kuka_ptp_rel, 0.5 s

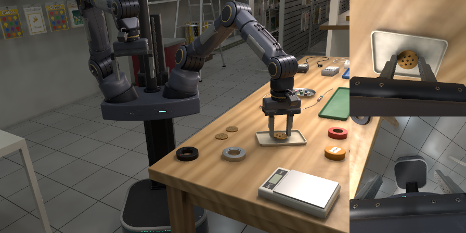R joints -43 34 -10 78 -11 80 37, 446 9 236, 0 0 -100, 0 -100 0, 110. L joints 26 45 -4 63 -17 63 -22, 535 487 26, 0 0 -100, 0 -100 0, 44. Torso joints 513. Camera 1509 205 495, -93 -6 -37, -3 100 -9

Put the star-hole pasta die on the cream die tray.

L: PTP_REL {A1 0.34, A2 0.66, A3 -0.04, A4 0.10, A5 0.01, A6 -0.83, A7 -0.12}
L: GRIP(38.1)
